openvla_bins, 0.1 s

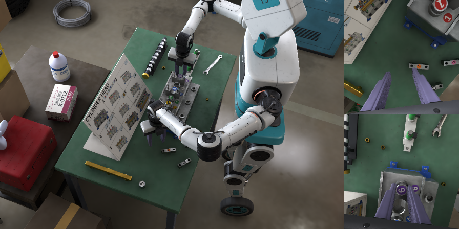R 43 -198 2052, -4 55 83, 94 31 -16, 26. L -72 121 1840, -4 55 83, 92 -31 25, 50. Base. Camera 2517, 4 -56 -83

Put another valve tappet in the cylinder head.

128 128 128 128 128 128 84 128 128 128 128 128 128 100 128 128 128
